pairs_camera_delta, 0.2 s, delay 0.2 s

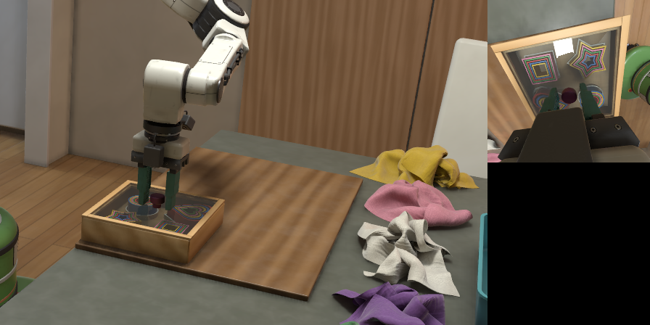R -161 69 1510, -10 94 32, -96 -18 22, 42. Base. Camera 643, 11 -94 -32

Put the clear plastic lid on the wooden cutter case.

position x=+2 y=-26 z=-10 | base forward=+0 left=+0 turn_left=+0.0
